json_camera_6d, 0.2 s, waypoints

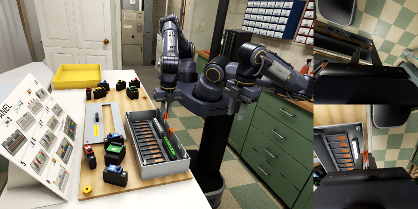R 39 41 881, -6 89 46, 96 -8 28, 15. L 294 37 734, -6 89 45, 50 42 -76, 33. Base. Camera 532, 6 -89 -45
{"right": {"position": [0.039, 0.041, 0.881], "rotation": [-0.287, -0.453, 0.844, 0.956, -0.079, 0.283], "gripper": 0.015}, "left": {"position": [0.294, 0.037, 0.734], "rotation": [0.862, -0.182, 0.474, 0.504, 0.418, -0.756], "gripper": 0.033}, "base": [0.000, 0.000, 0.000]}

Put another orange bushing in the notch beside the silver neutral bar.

{"right": {"position": [0.037, 0.048, 0.884], "rotation": [-0.285, -0.454, 0.844, 0.956, -0.078, 0.281], "gripper": 0.000}, "left": {"position": [0.294, 0.037, 0.734], "rotation": [0.862, -0.182, 0.474, 0.504, 0.418, -0.756], "gripper": 0.033}, "base": [0.000, 0.000, 0.000]}
